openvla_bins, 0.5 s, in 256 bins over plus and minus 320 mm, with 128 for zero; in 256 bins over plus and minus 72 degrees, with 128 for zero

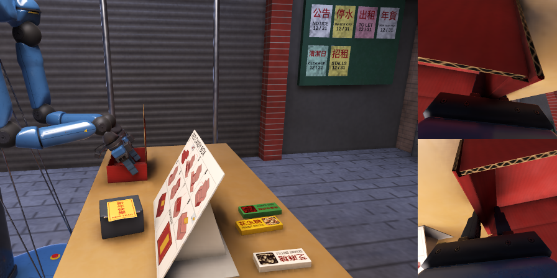R -314 127 1263, 48 80 37, -22 -30 93, 32. L -356 90 1493, 54 77 33, -21 -25 94, 13. Base. Camera 502, 1 -97 -26

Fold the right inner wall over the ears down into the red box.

130 133 129 127 132 121 25 128 128 128 128 128 128 1 128 128 128
